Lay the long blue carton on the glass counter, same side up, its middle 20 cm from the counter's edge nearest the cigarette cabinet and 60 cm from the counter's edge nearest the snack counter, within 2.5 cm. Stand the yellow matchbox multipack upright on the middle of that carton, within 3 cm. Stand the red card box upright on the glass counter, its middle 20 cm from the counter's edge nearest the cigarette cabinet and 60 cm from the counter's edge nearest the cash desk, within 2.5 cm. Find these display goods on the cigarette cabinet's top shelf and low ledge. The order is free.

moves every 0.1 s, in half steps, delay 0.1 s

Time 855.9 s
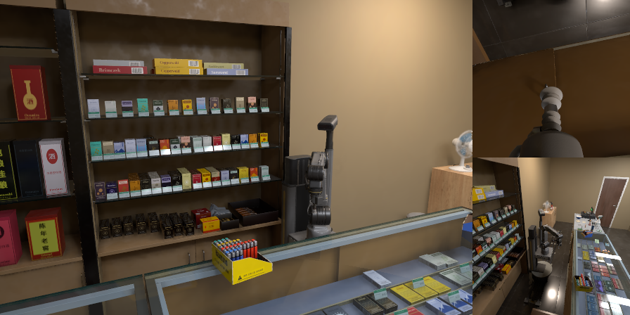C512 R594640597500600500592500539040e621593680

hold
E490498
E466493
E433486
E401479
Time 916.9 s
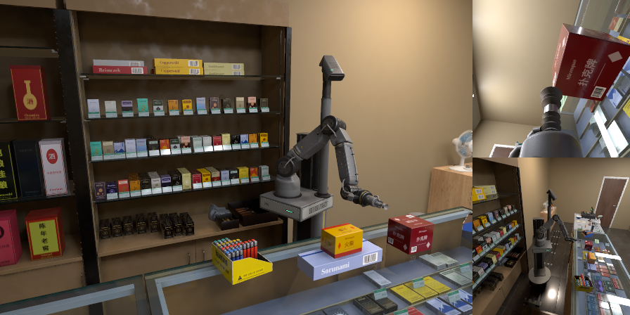C512 R649611539536501407460590485040e623540636

hold
R502498501
hold
hold
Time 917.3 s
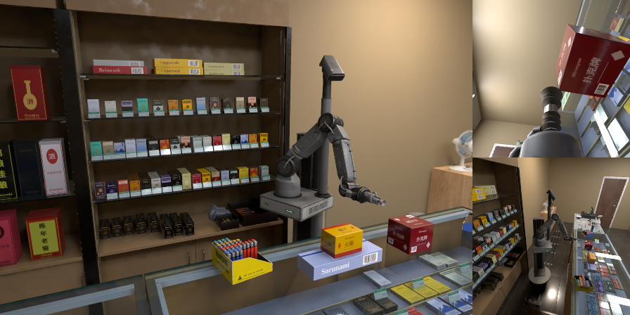C512 R649609541536501407460590485040e620537637

hold
hold
hold
hold
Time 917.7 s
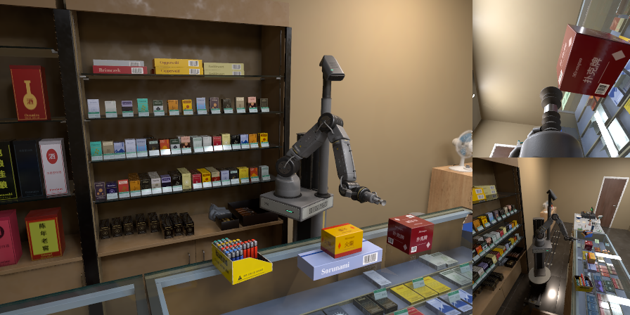C512 R649609541536501407460590485040e620537637

hold
hold
hold
hold
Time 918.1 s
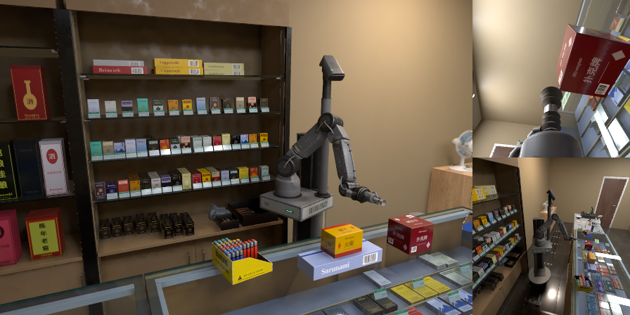C512 R649609541536501407460590485040e620537637

done
